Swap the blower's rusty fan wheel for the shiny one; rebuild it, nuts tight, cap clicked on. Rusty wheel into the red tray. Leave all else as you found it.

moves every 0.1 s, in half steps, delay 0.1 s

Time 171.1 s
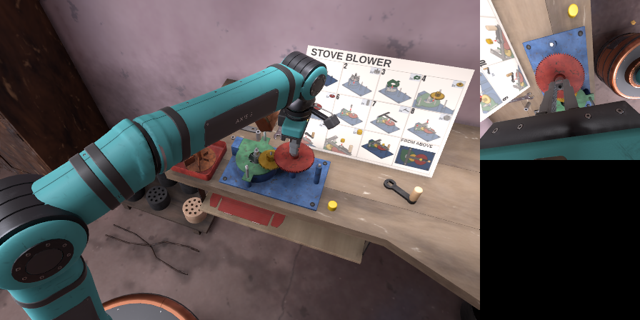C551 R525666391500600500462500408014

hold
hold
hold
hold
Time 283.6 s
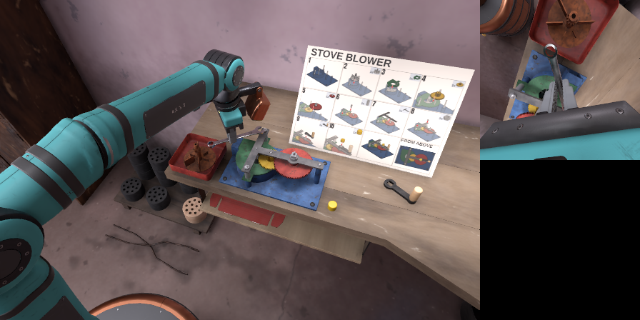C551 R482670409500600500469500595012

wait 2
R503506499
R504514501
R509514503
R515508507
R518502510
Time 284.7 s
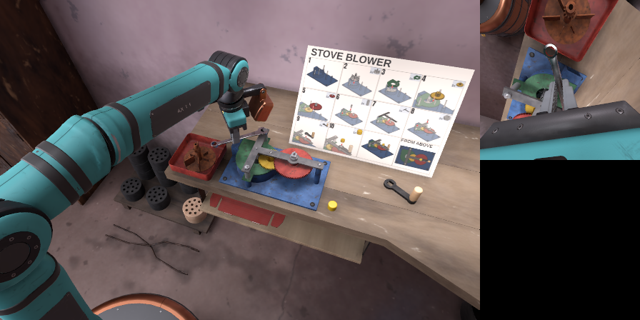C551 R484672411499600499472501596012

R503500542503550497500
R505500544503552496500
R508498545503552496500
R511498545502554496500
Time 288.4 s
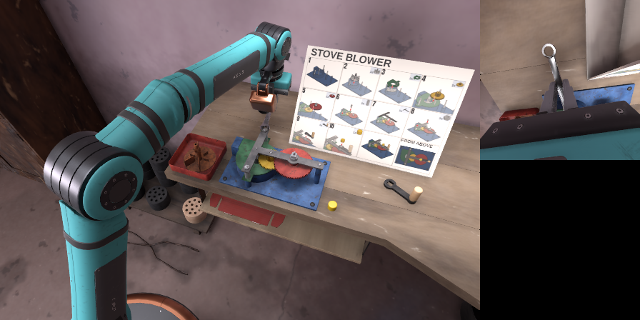C551 R512672442499600502595501468012

R490498489495482497500
R486498490495478497500
R486498489496480499500
R492496494
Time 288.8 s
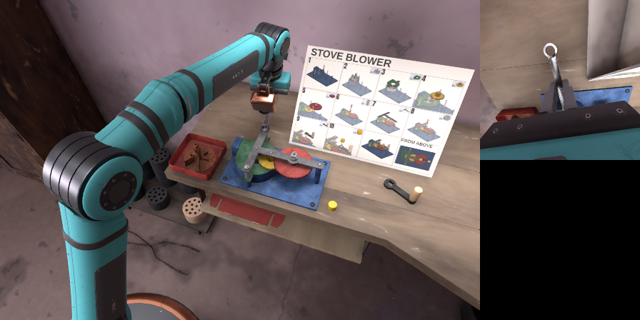C551 R512673441500600501597500474012

R495498514
R497494525
R498476527
R497458513500492500500
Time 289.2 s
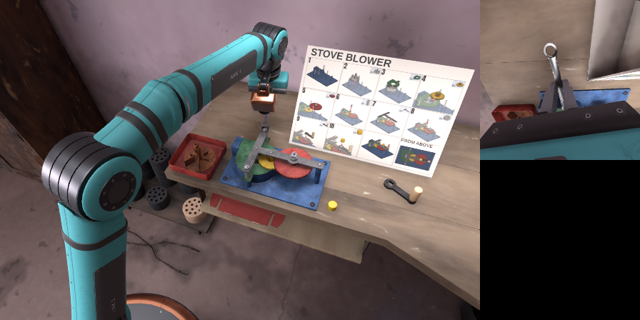C551 R510672443500600500598500480012

R493452477502466500500
R489458443502436500500
R484470413502406500500
R481478395500386500500
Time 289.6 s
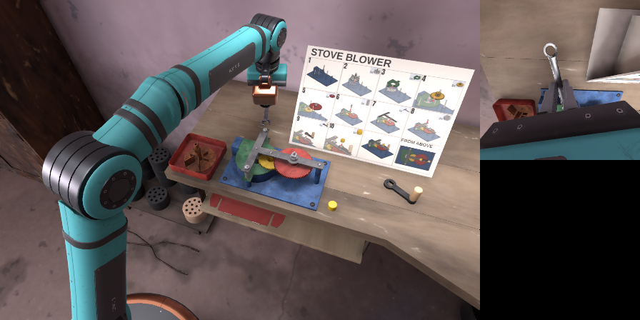C551 R509666440500600500600500499012

R479486387498376498500
R478490383498372498500
R477492381498370499500
R476492382500370500500
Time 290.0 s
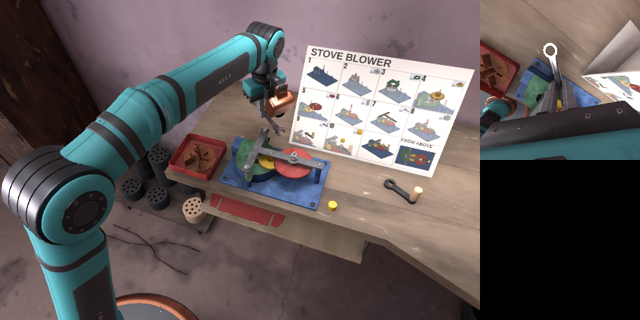C551 R506664423500600500580500560012

R477494381500370500500
R478494382500370500500
R477496383499370498500
R477496383499368498500
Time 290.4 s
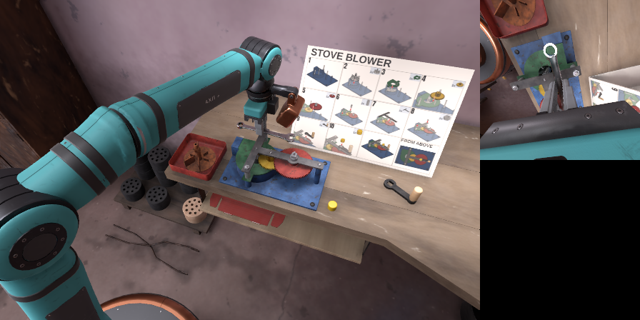C551 R503664405500600500524500597012

R478498382500368500500
R478500382500368500500
R477500381500370500500
R477502382500370500500
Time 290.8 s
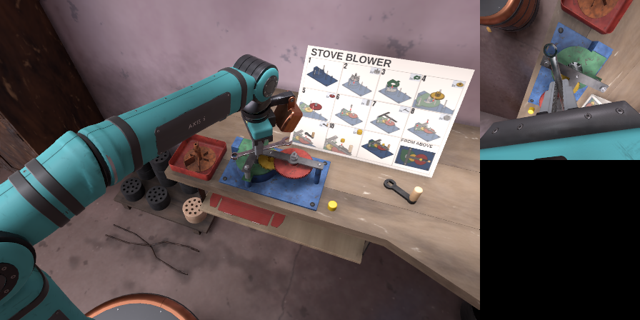C551 R500664388500600500456500590012

R476504382498370499500
R478506385498372499500
R479510391499380498500
R481514405500394500500
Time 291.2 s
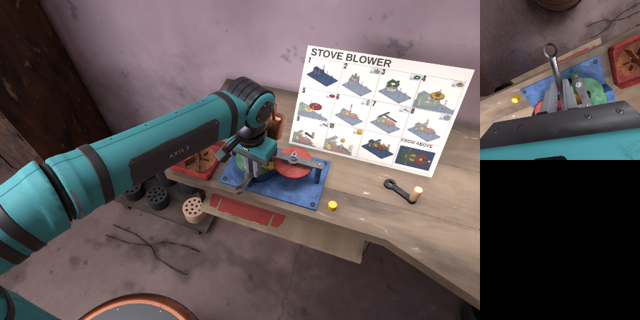C551 R496665370500600500409500541012

R486524431500422500500
R491532459500452500500
R496526480
hold
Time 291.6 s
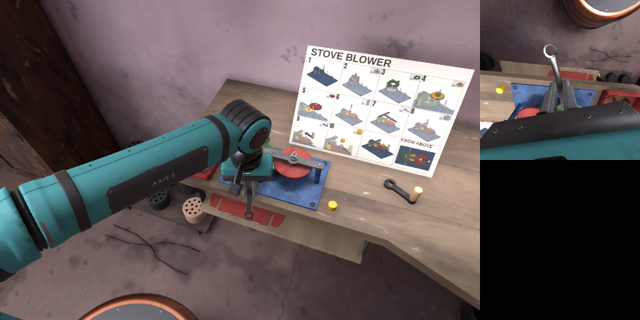C551 R494669359500600501400500502012

R498504496
hold
hold
hold
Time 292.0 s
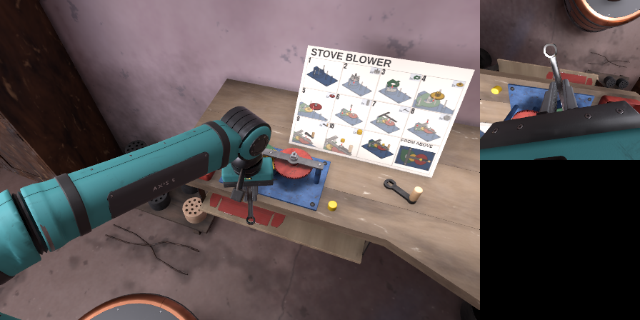C551 R494671359500600500400500500012

hold
hold
R498498500
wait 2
R498504502
R498510504
R496510510
R494506516
R492500520
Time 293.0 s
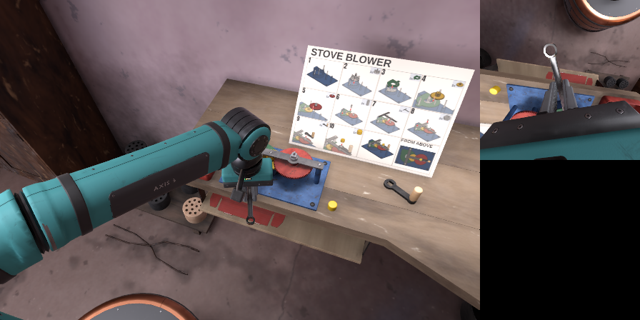C551 R494672360500600500400500500012

R490498522500502500500
R482498516500514500500
R474498508500528500500
R466498504500542500500
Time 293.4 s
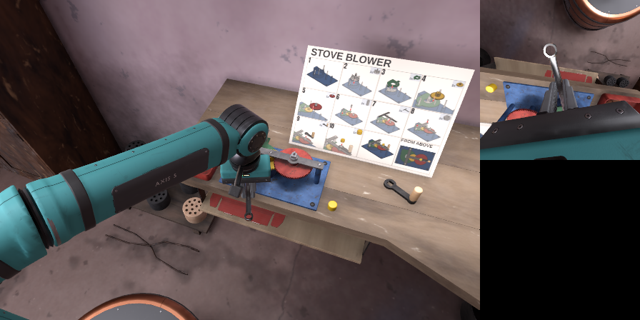C551 R493672363500600500400500503012

R462498506502548502500
R461498508502550502500
R459498511502550502500
R460496514502552501500
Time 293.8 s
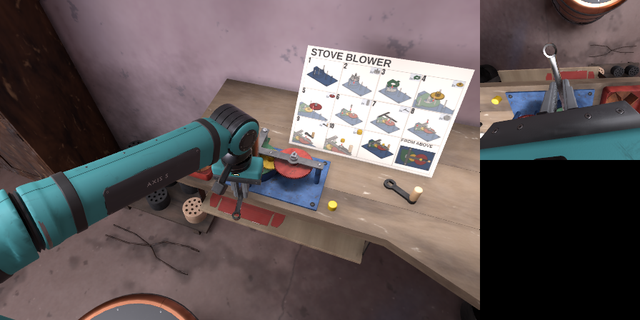C551 R488673363500600500404501527012

R461496516503552501500
R460496520503552501500
R461496520503552501500
R463496525503552501500
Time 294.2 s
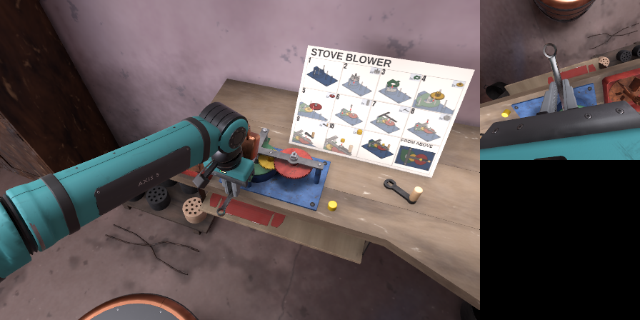C551 R482672365500600499414501551012

R464496526503552501500
R466496528503552500500
R468498530503554500500
R470498532503554500500
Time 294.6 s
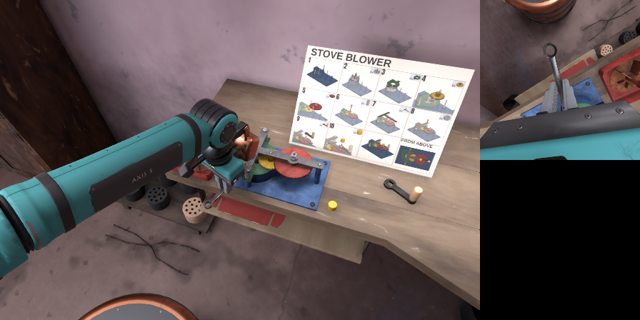C551 R477672369500600499431501572012

R472498534501554501500
R475496536502554501500
R477496538502554501500
R480496539502554501500
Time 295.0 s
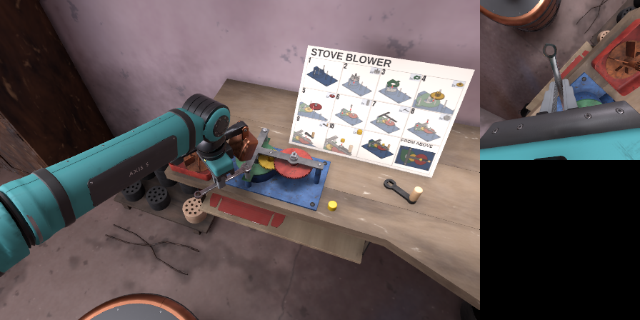C551 R474672374500600499453501588012

R482498540502554501500
R485498541504554502500
R488498542504554501500
R491498543504554501500
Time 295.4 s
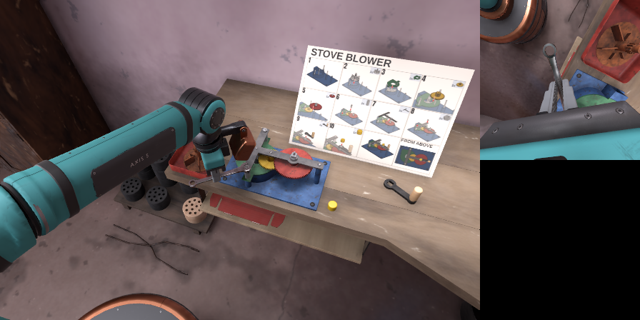C551 R471672379500600499478501598012

R494498544504554501500
R497498544504556500500
R499498546504556500500
R502496546504556500500
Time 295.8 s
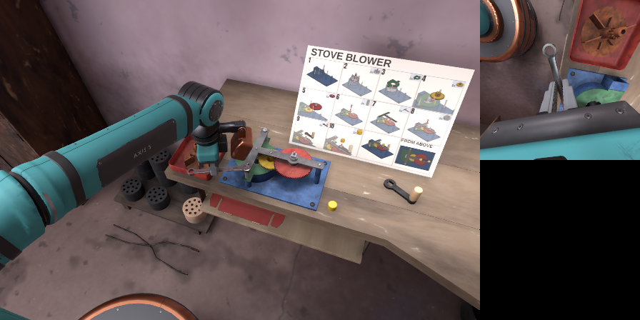C551 R471672385500600499504501600012

R506498546504556500500
R509496545504556499500
R512496545504556499500
R515496544504556499500
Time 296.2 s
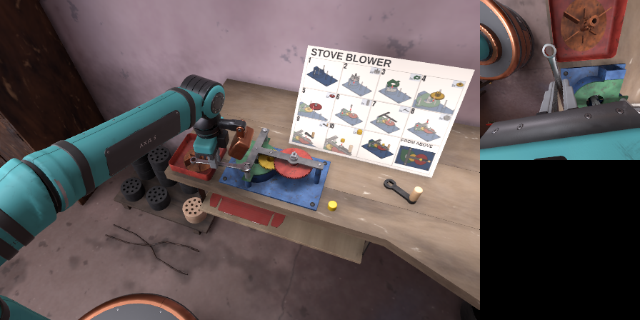C551 R471672390500600499531501595012

R518498543504556499500
R522498541504556498500
R525496539504558500500
R527498537504558500500
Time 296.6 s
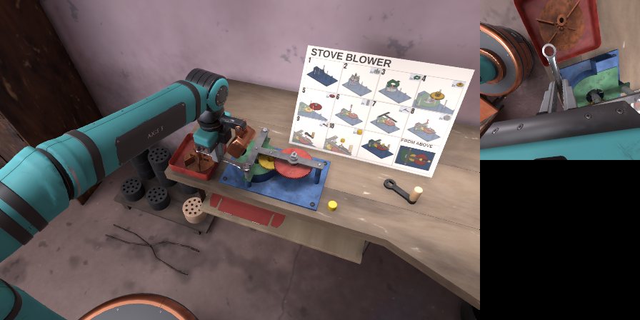C551 R474672396500600498555502584012

R530496535504558499500
R532498533504558499500
R533498532504558499500
R535498530506556497500
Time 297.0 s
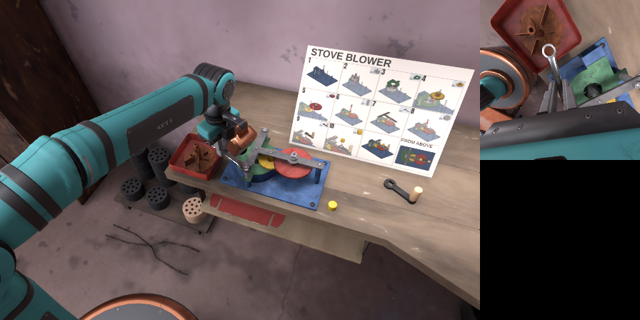C551 R477672400499600498575502566012

R534498525505552497500
R528498520505540496500
hold
hold
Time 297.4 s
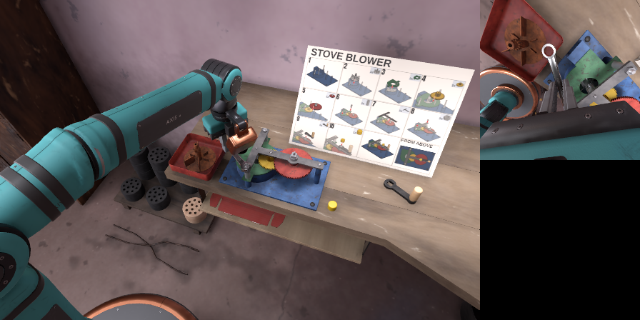C551 R481672403499600498587502549012

hold
R511496506504510497500
hold
hold
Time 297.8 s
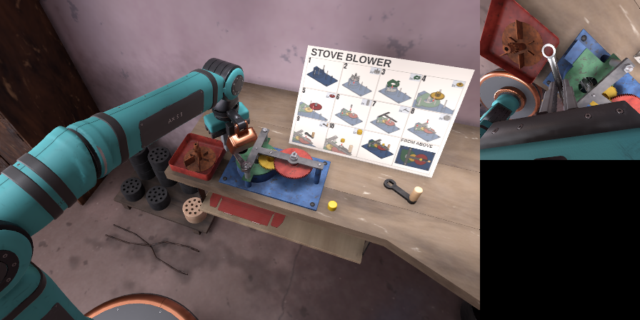C551 R481672403499600498588502547012

R502496501504498497500
R495496497504490497500
R489496494504482497500
R485496490504478497500
